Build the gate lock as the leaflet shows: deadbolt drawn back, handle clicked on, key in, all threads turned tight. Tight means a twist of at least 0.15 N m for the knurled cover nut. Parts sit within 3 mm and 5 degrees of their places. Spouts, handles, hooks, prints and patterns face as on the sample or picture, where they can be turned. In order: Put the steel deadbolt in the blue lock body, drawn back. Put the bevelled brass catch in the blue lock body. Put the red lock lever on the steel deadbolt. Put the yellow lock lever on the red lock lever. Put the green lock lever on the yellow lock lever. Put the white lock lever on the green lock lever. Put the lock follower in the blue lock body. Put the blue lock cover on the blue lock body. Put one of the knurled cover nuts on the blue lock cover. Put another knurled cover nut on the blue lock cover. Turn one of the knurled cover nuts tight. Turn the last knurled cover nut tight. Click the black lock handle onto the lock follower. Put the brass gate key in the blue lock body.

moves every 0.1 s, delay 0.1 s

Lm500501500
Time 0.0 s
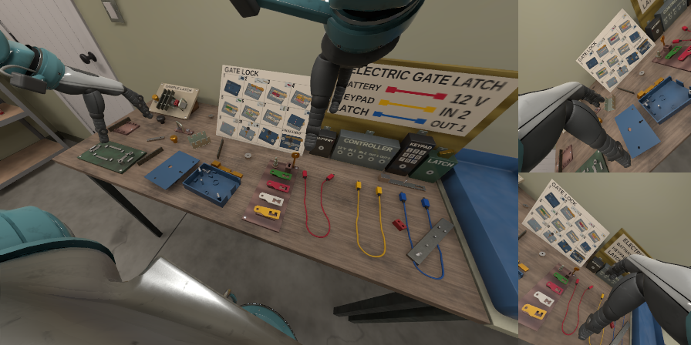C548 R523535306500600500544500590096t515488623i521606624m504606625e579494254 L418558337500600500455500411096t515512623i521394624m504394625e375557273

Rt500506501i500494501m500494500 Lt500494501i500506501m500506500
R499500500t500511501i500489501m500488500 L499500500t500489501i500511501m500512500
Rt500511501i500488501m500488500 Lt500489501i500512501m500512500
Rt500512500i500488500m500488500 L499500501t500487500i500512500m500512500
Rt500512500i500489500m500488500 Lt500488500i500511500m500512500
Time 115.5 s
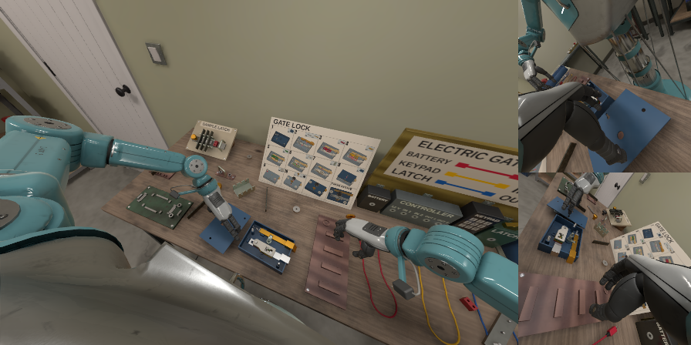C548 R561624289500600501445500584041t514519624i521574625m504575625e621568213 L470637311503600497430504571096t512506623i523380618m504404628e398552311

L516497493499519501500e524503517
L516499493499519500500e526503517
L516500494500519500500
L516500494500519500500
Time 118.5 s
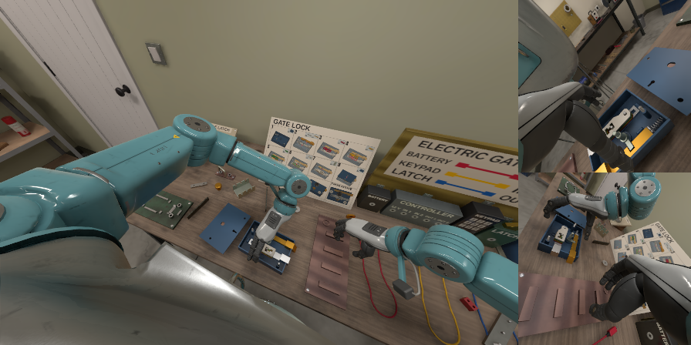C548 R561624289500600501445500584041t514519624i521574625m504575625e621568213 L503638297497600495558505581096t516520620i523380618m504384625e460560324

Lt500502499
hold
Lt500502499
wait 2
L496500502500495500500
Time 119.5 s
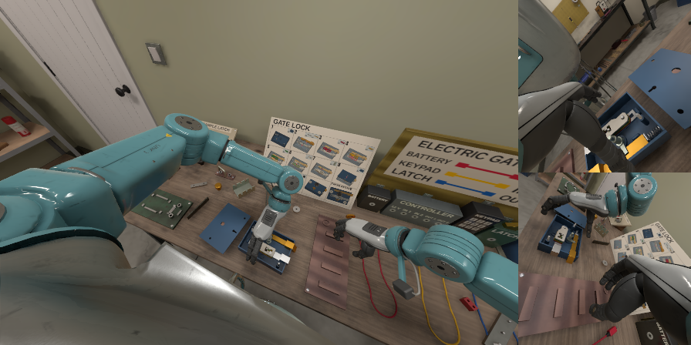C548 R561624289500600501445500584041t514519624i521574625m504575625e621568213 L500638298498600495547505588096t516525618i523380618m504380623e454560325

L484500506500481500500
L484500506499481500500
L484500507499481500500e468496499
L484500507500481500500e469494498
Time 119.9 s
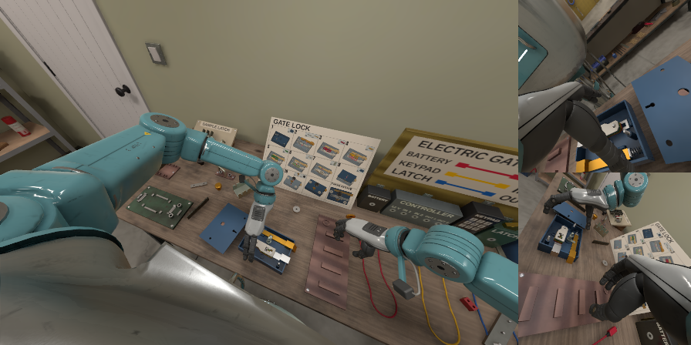C548 R561624289500600501445500584041t514519624i521574625m504575625e621568213 L493638301499600494518506598096t516525618i523380618m504380623e438559325

L484500507500481500500e469495497
L484500506500481500500e469496495
L484500506500481500500
L484500507500481500500
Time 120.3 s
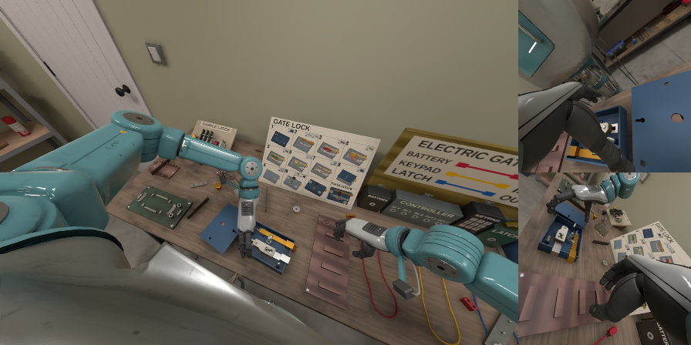C548 R561624289500600500445500584041t514519624i521574625m504575625e621568213 L487637303501600494494506600096t516525618i523380618m504380623e428557324

L484500507499481500500
L484500506499481500500
L484500506500481500500
L484500506500481500500
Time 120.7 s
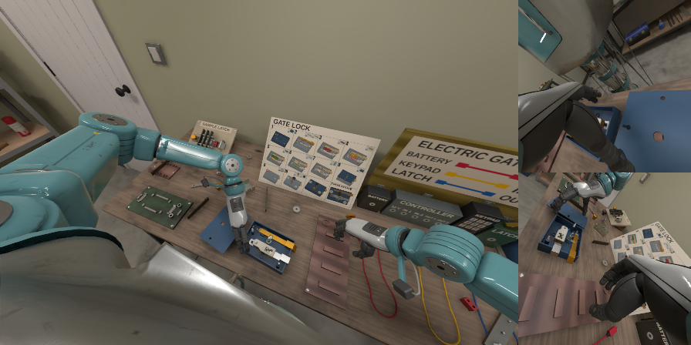C548 R561624289500600501445500584041t514519624i521574625m504575625e621568213 L480638306502600494464506593096t516525618i523380618m504380623e412555319

L484500506500482500500
L484500506500482500500
L484500507500481500500
L484501507500481500500
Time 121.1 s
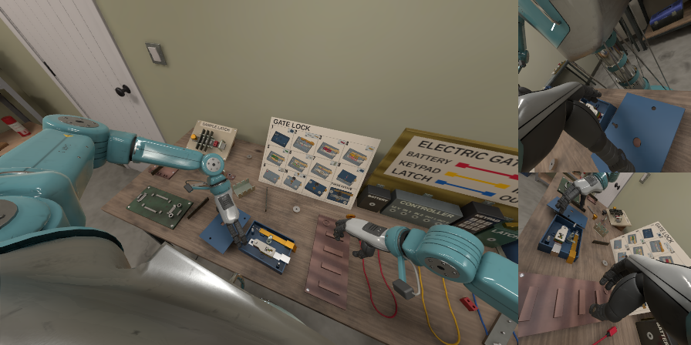C548 R561624289500600501445500584041t514519624i521574625m504575625e621568213 L474637309504600495443506582096t516525618i523380618m504380623e404554315

L485502506500482500500
L487504505500485500500e486494490
L491506504500489500500
L495505502500494500500
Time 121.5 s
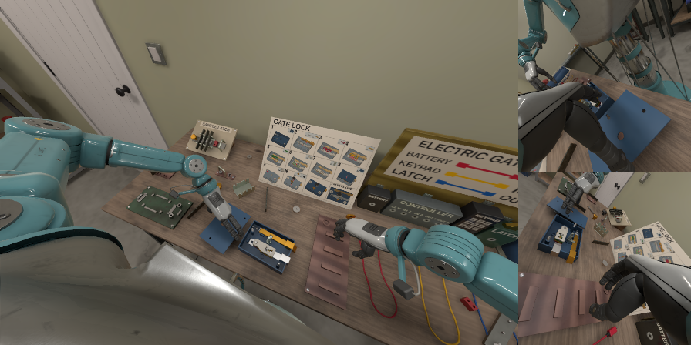C548 R561624289500600501445500584041t514519624i521574625m504575625e621568213 L468638311505600496424506565096t516525618i523380618m504380623e396551309

hold
L500500500
hold
hold
hold
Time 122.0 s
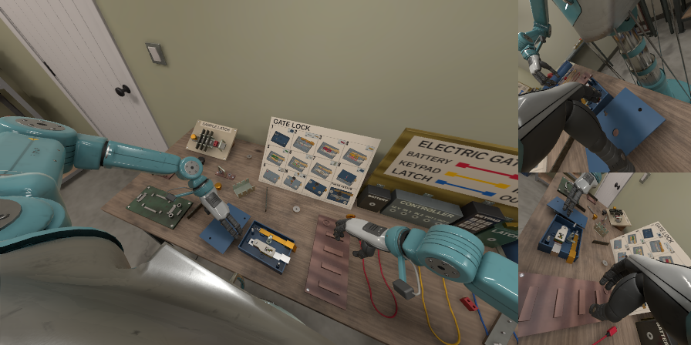C548 R561623289500600501445500584041t514519624i521574625m504575625e621568213 L467639312505600496421506561096t516525618i523380618m504380623e395551308

L500504500
L501508500500501499500
L501512500
L501513501
L500512500
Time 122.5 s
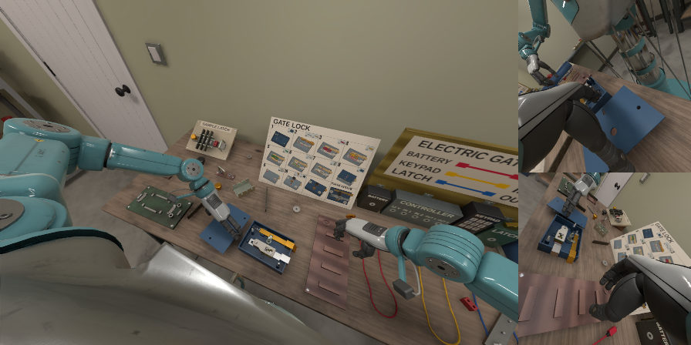C548 R561623289500600501445500584041t514519624i521574625m504575625e621568213 L467642312506600496421507561096t516525618i523380618m504380623e396553309

L500508500
L500504500
hold
hold
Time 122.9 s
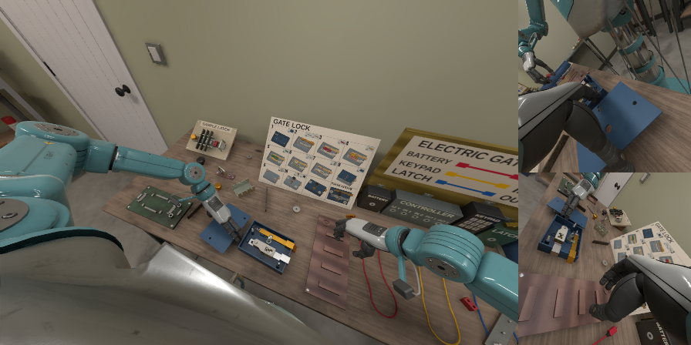C548 R561623289500600501445500584041t514519624i521574625m504575625e621568213 L467646312506600496422507562096t516525618i523380618m504380623e397555309

hold
Lt499490504m500514504
Lt498484505m500515504
Lt497484505m500515504
Lm500515502
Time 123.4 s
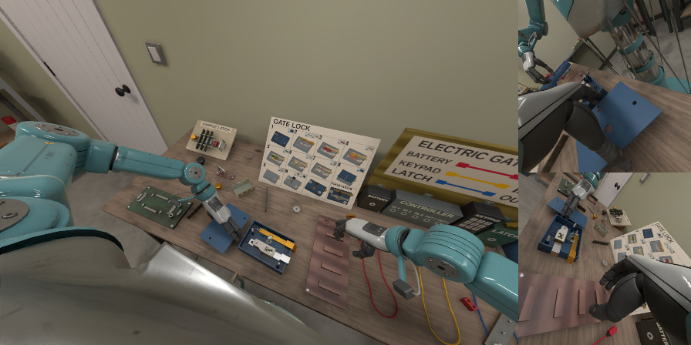C548 R561623289500600501445500584041t514519624i521574625m504575625e621568213 L467646312506600496421507562096t515514622i523380618m504391626e398555309

Lt498497500m499515502
Lt501499500
Lt500497500
Lt498494502
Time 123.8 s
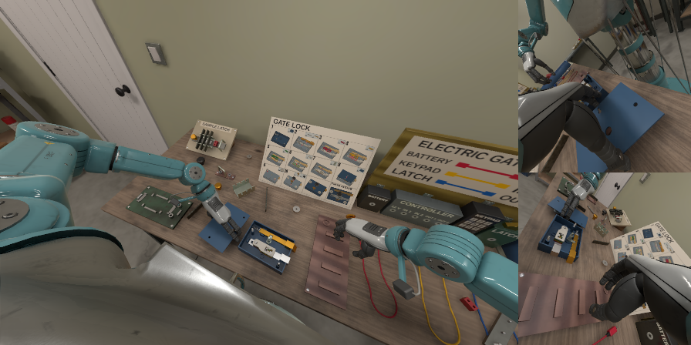C548 R561623289500600501445500584041t514519624i521574625m504575625e621568213 L467646312506600496421507562096t514517620i523380618m503396627e397555309

L500500500500501500500t495492502
Lt492492502
L500500500500500500500
hold
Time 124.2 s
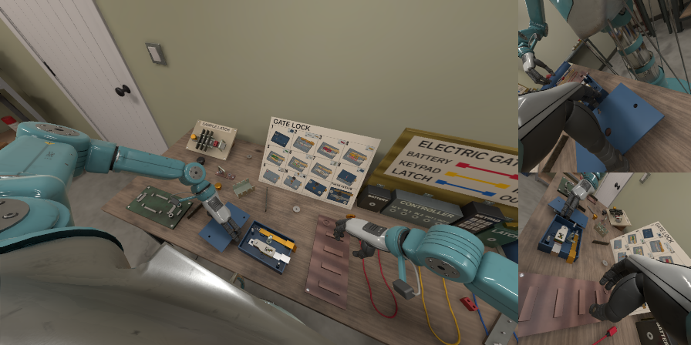C548 R561623289500600501445500584041t514519624i521574625m504575625e621568213 L467646312506600496422507562096t510517620i523380618m503397627e398555310

hold
L500499501
L500498501
L500496500
L500495500
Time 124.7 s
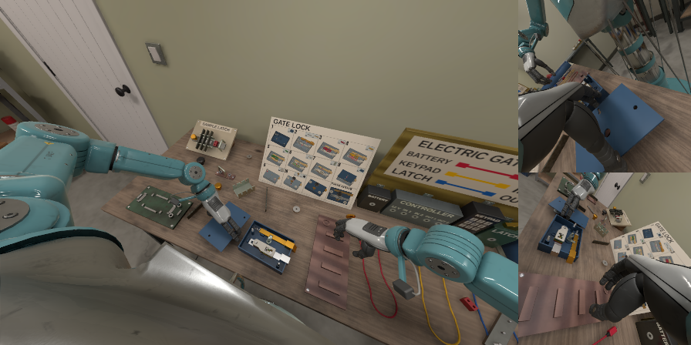C548 R561623289500600501445500584041t514519624i521574625m504575625e621568213 L467646312506600496422507562096t508517620i523380618m503397627e397555309

L500494500
L500495500
L500496500
L501497500
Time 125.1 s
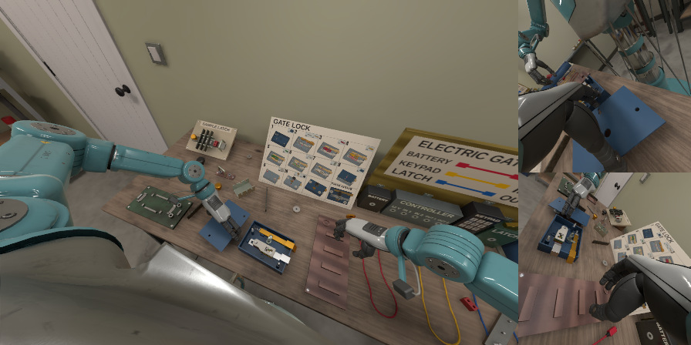C548 R561623289500600501445500584041t514519624i521574625m504575625e621568213 L467644312506600496422507562096t508517620i523380618m503397627e397554309

hold
hold
L500499500
L500498500
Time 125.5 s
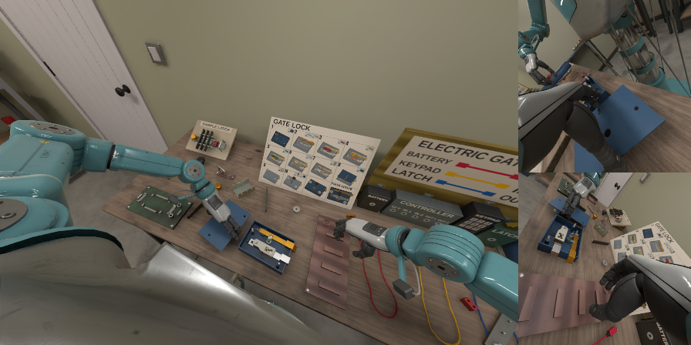C548 R561623289500600501445500584041t514519624i521574625m504575625e621568213 L467643312506600496422507562096t508517620i523380618m503397627e397554309

L501497499
L502496499
L503495499
L504495499
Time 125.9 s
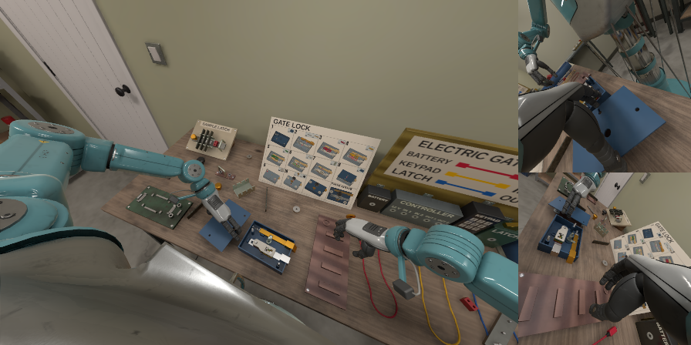C548 R561623289500600501445500584041t514519624i521574625m504575625e621568213 L468643312506600496422507562096t508517620i523380618m503397627e397553309

L505495498
L504496498
hold
hold
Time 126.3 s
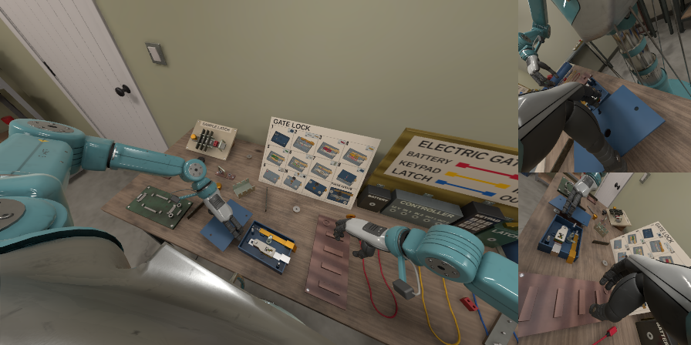C548 R561623289500600501445500584041t514519624i521574625m504575625e621568213 L469641311506600496422507562096t508517620i523380618m503397627e397553309

hold
L500496500
L501493499500501500500
L505490498500505500500
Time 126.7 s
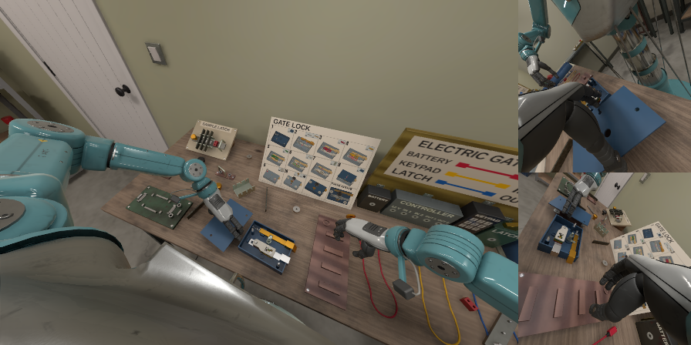C548 R561623289500600501445500584041t514519624i521574625m504575625e621568213 L469641311506600496422507562096t508517620i523380618m503397627e397553309

L508489497500510500500
L512491496500515500500e517500513
L514495494499518501500
L515497494499519501500
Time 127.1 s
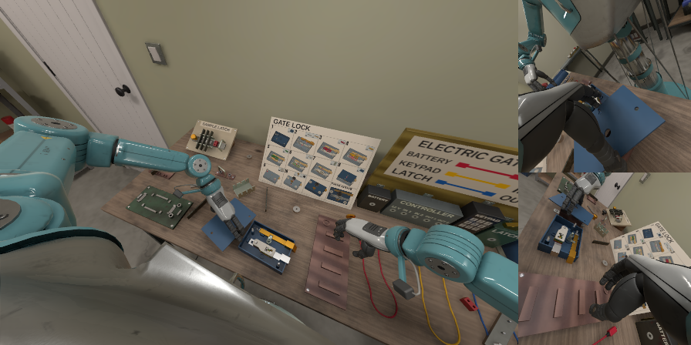C548 R561623289501600501445500584041t514519624i521574625m504575625e621568213 L472637310505600495430507571096t508517620i523380618m503397627e400552312

L515498494500518501500
L515498494500518500500
L515498493499519500500
L515498493499519501500
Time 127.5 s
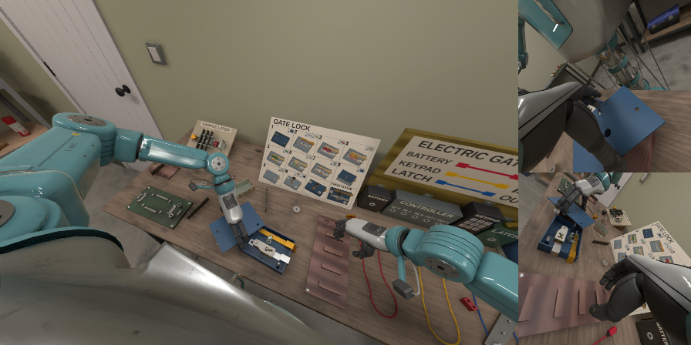C548 R561624289501600500445500584041t514519624i521574625m504575625e621568213 L478637307503600493452507587096t508517620i523380618m503397627e410555318

L516498494500519501500
L516499494500519500500e531502511
L515499494500518500500e531501510
L515498494500518501500e531502508
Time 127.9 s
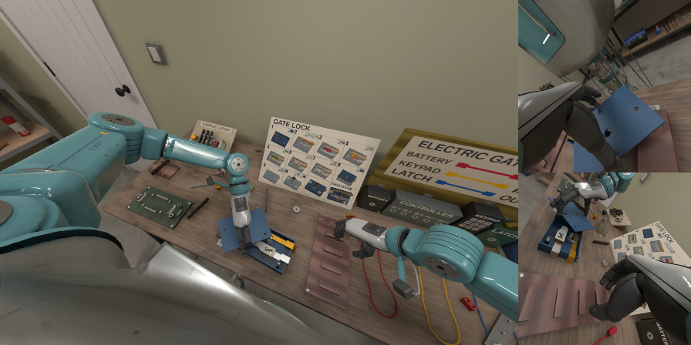C548 R561624289501600501445500584041t514519624i521574625m504575625e621568213 L485636304500600492477508597096t508517620i523380618m503396627e422557323

L515498493500519501500e532503506
R500500500 L515498494500519500500e532503505
L515499493499519500500e532503503
L515499493499518500500e533503502
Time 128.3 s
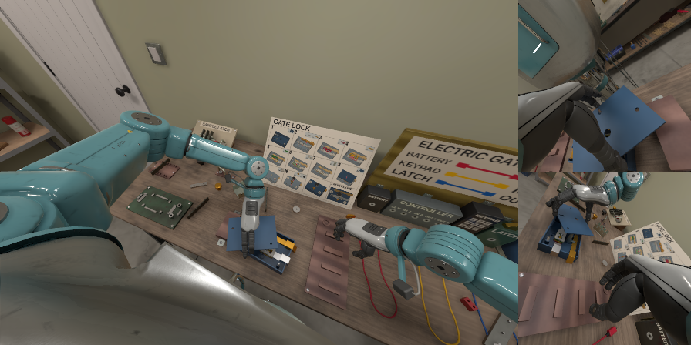C548 R561624289501600501445500584041t514519624i521574625m504575625e621568213 L491636302497600492504508600096t508517620i523380618m503396627e435558325

L515498493500518501500
L515498493500519501500
L515499494500519500500
L514500494500517500500
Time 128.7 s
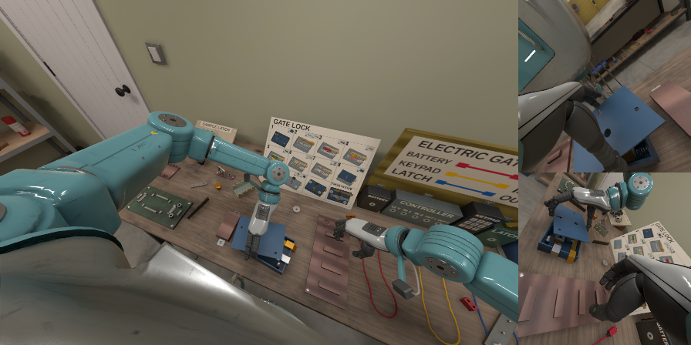C548 R561624289501600500445500584041t514519624i521574625m504575625e621568213 L497636299494600492530509595096t508517620i523380618m503396627e449559326

L512502495500515500500
L508503496500510500500
L505504498500506500500
hold
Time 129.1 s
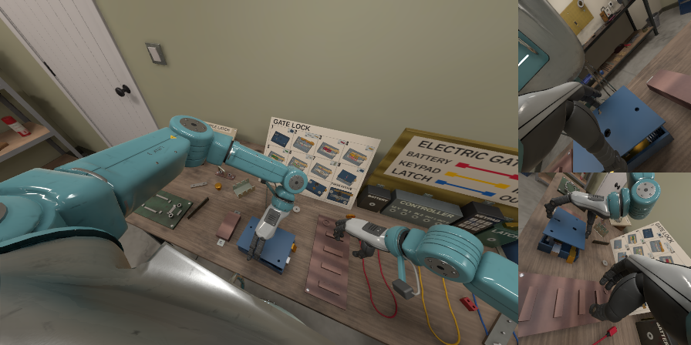C548 R561624289500600501445500584041t514519624i521574625m504575625e620568213 L502637297492599494550509586096t508517620i523380618m503396627e459561324

hold
hold
L500502500500500502500
L501505500501499504500
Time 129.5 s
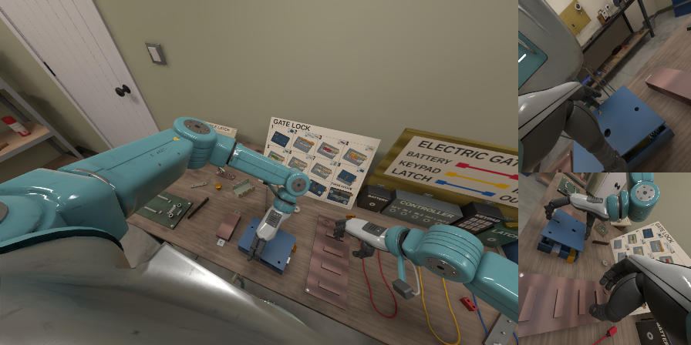C548 R561624289500600501445500584041t514519624i521574625m504575625e621568213 L502638297492599494552509585096t508517620i523380618m503396627e460561323

L501506500
L501505500
L500507500500500500500
L500508500e505502498
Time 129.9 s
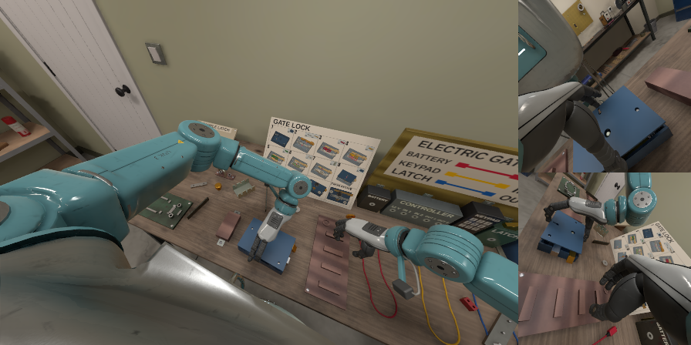C548 R561624289500600501445500584041t514519624i521574625m504575625e620568213 L502640297488599495551511586096t508517620i523380618m503397627e462563322

L500509500
L500507500
L500505500
L500501500
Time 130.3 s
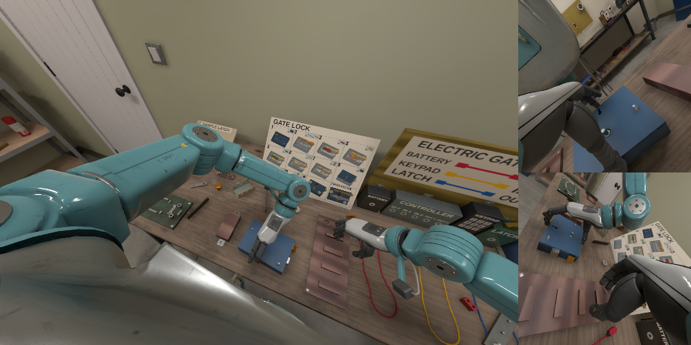C548 R561624289500600501445500584041t514519624i521574625m504575625e620568213 L502644297488599494551511586096t508517620i523380618m503397627e464564321

hold
hold
Lt512498502m500491499
Lt516494504m500487497
Lt517489505m500485496
